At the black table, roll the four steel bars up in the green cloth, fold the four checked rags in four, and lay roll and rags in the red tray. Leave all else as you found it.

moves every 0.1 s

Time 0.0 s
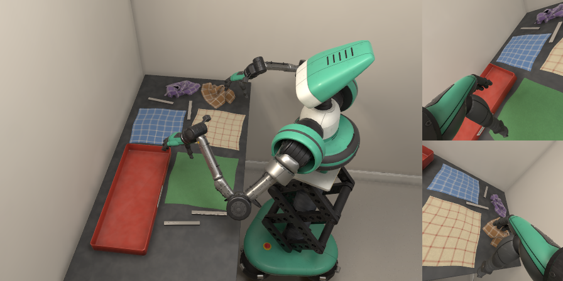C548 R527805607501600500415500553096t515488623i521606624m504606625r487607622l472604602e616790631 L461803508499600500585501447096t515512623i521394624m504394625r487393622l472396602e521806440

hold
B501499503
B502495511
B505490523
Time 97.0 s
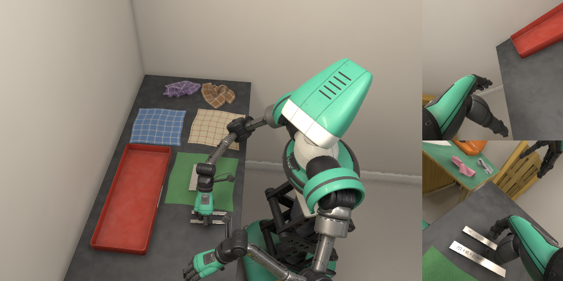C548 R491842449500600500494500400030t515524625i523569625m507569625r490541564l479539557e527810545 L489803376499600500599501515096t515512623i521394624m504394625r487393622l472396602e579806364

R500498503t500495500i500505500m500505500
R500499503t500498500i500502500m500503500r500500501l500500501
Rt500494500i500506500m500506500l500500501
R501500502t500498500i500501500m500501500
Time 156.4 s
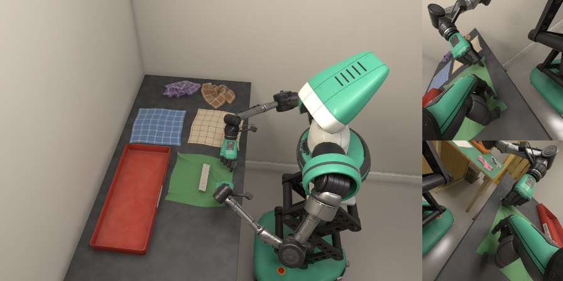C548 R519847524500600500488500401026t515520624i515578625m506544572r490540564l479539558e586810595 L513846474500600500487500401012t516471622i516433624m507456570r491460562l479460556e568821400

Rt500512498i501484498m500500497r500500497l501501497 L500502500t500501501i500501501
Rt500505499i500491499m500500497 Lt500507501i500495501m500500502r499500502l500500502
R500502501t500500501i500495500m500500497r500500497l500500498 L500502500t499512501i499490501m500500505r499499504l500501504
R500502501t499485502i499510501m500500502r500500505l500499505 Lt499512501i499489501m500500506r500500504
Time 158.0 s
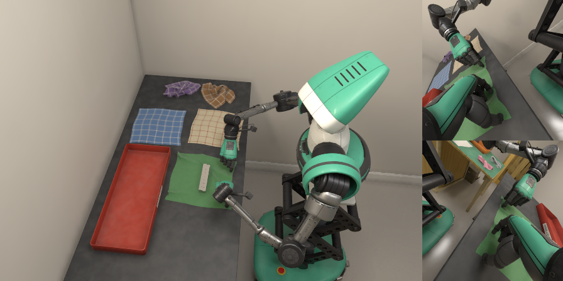C548 R519847524500600501488501401032t515514624i515579625m506543574r490540566l479539560e586810595 L512846475500600500487500401032t515485624i515421625m507456574r490460566l479461559e568821401

Lt501483497i502516497
Lt500490498i500510498m500500497r500500497l501499497
Lt500495500m500500497r500500497l501500497
Lt499500501i499499501m500500497r500500497l500500498
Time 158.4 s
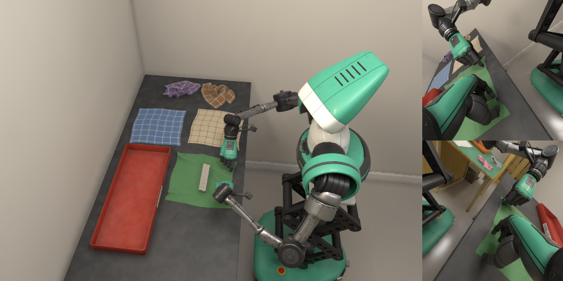C548 R519847524500600501488501401031t515515624i515578625m506543574r490540566l479539560e586810595 L512846475500600500487500401008t516470622i516436623m507456570r490460562l479461555e568821401

Ri500499501 Lm500500497r500500497l500500498
Li500499501m500500497r500499498
Lt500501501l500499499
Lt500502501i500499501m500500501r499499501l500499501
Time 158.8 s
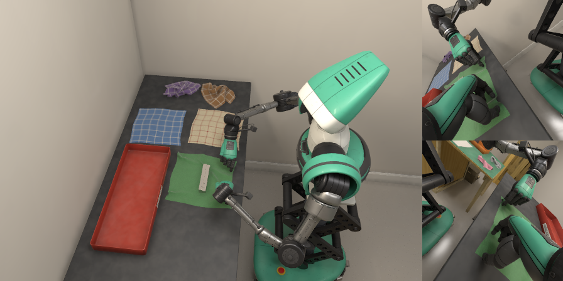C548 R519846524499600501488500401031t515515624i515578626m506543574r490540566l479539560e586810595 L513846475500600500487500401010t515470623i516434624m507456566r490459559l479460553e568821401

R500501500t499502500i500499500 Lt500502501i500498501l500500501
R500502500i500498499 L500501500t500506501i499495501m500500504r500500502l500500502
R500503499t500501500i500496499 L500502500t500506500i499495500m499500505r500500502l501502503
R500503500501500499500t501504500i501492499m500500499r500500499l500500499 Lt500509500i499491500m499500505r500500502l501502503
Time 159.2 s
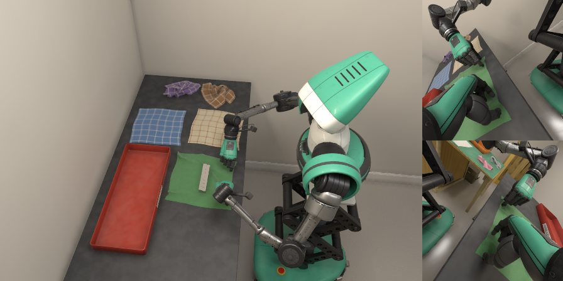C548 R519847523499600501488500401029t515516624i515576625m506543574r490540566l479539560e586810595 L513846475499600501487501401017t515476624i515431625m506457571r490459562l479461556e568821401

R500503500t501509499i501489499m500500497r500500497l500500497 L500503501t500508500i500491500m500501503r500500502l501501503
Rt501511498i501489498l501500497 Lt500507500i500492500m500500502r500500502
Rt500507499i500492499m500500497r500500497 L500502500499500499500t500506500r500500502
Rt500502500i500497500m500500497r500500497l501501498 Li500495501r500500502l500499501
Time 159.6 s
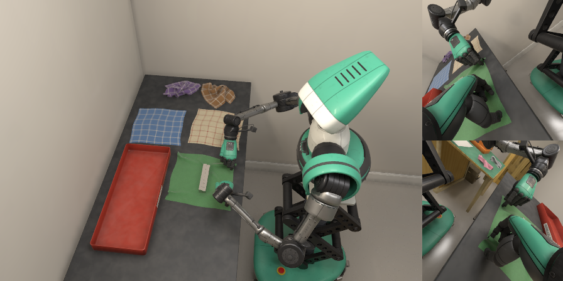C548 R519847523500600501488501401015t516525623i516566624m506543571r490540563l479539557e585810595 L513846475500600500487500401025t515481624i515425625m506457574r490459564l479462559e568821401

Ri500500501l500500498 Lt500499501i500499501
Rt500498501i500503501m500500501r500500501l500500501 Lt500491500i500506500m500500499l500499500
Rt500495501i500507501m500500505r500501503l500500503 L500503501t501482498i501514498m500500497r500500497l500500498
Ri499509501r500500504 Lt501479495i502519496
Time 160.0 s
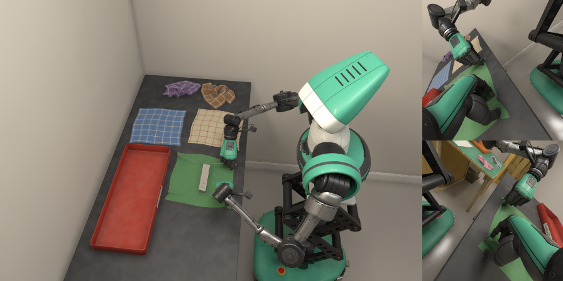C548 R519847524500600501488501401017t515523624i516568625m506543572r490540563l479539557e585810595 L513846475500600500487500401011t515471623i516433624m506457572r490459564l479461558e568821401

Rt500495501i499509501m500500502r500500502l500500502 Lt501488497i501511498m500500497r500500497l501500497
Rt500495501i499508501m500500502r500500502 Lt500497500i500503500m500500497r500500497
Rl500500501 Lt499504502i499498501m500500497l501499498
Ri499505501 L500501499i499497501m500500497r500500497l500500498
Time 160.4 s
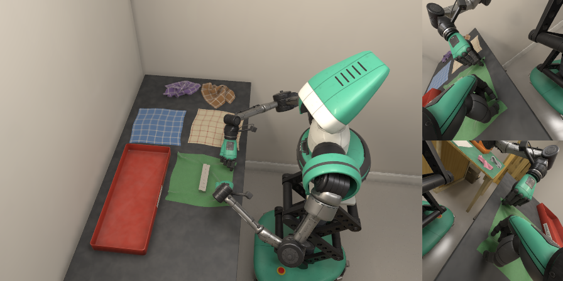C548 R519847524500600501488501401024t515519625i515573625m506543574r490540566l478539559e585810595 L513846475500600500487500401002t516465622i516439623m506457568r490459561l479460555e568821401

Rt500503499i500501500 Lt499503501i499497501r500500498
Rt500509498i500495499m500500498r500500499l501500499 Lt500507502i499494502m500500502r500500502l501500501
R500503499t500513498i501490499m500500497r500500497l501500497 Lt500511502i499491502m500499504r500500502l500500503
Rt501513498i502488498m500500497 Lt500512502i499490502m500500504r500500506
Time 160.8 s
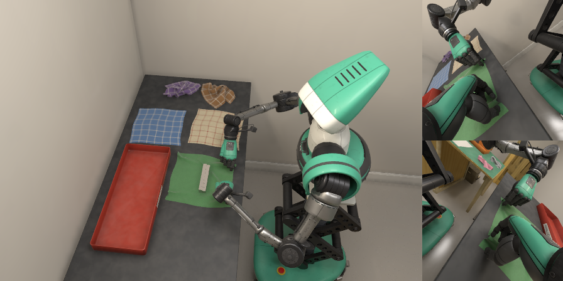C548 R519847523500600501488501401015t515527623i515571625m507543573r490540565l479539558e585810595 L513846475500600500487500401008t515470624i516436624m506457569r490460561l479460556e568821401

Rt500507499i501491499m500500497r500500497l501500497 L500502500t499510501i499491501m500499504
Ri500496500m500500497r500500497 Lt499508500i499492501m500500502r500500502l500500502
R499502501t500498501i500501501m500500497l500500498 Lt500507500i500493501m500500502r500500501
R499502501i500501501m500500497r500500497l500501498 Ll500500502
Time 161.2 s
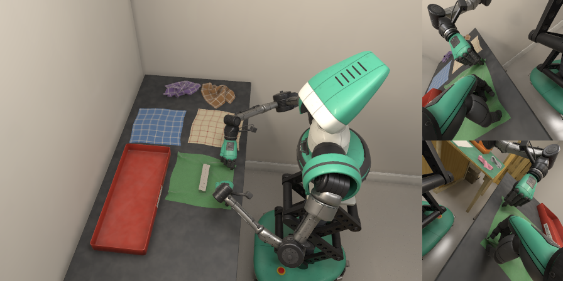C548 R519847523500600501488501401005t515533623i516563624m507543568r490540561l479540555e585810595 L513846475500600500487500401023t515481624i515429625m506456573r490460565l478461559e568821401

Rt500498501i499502501r500501498 Lt501497500i500499500
Rt500496501i499504501m500500502r500500502l500500502 L500503501t501488499i501507499m500500499r500500499l501500500
Rt500493501i499506501m500500505r500500504l501498503 Lt501481497i501514497m500500497r500500497l501500497
Rt500492501i499507501m500500504l500499505 Lt501478494i502520494
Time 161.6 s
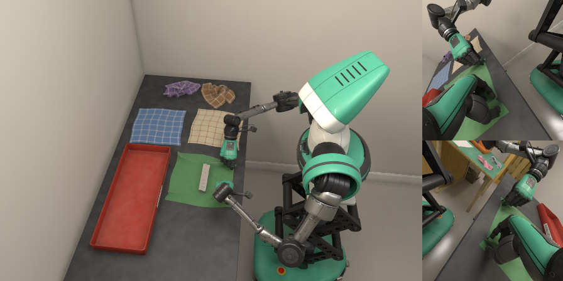C548 R519847523500600501488501401010t516529624i516565625m507543571r490540563l479539556e585810595 L513846475500600500487500401005t516467622i516437624m506456571r490460564l479461557e568821401

Rt500492501i499507501r500500502 Lt501487497i501512497m500500497r500500497
Rt499493501i499507501m500500502r500500502l500500502 Lt500498500i500502500m500500497r500500497l500500498
Rt499494501i499507501r500500502l500500501 Lt500503502i500497502m500500497l500500498
Ri499507501m499500502r500500502 Lt499504502i499496502m500500497r500500497l500499498
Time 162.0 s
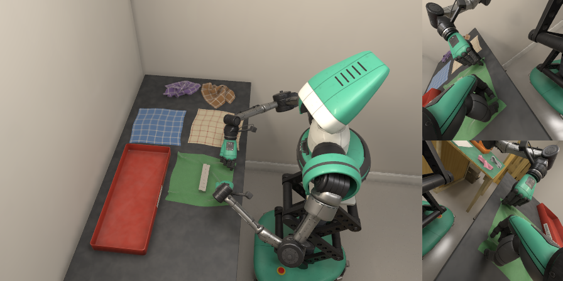C548 R519847523500600501488501401018t515523624i515569625m507543573r490540565l478539559e585810595 L513846475500600500487500401000t516462622i517443623m507456568r491460561l479460555e568821401

Rt500502500i500501500m499501501 Lt499504502l500500499
Rt500508498i500495499m500501500r500500499l501500499 Lt500507502i499494502m500500502r500500502l501500501
Rt501514497i501489498m500500497r500500497l501500497 Lt500510502i499491502m500500505r500500502l500500502
Rt502517496i502484496 Lt500511502i499491502m500500504r499499505l500500502
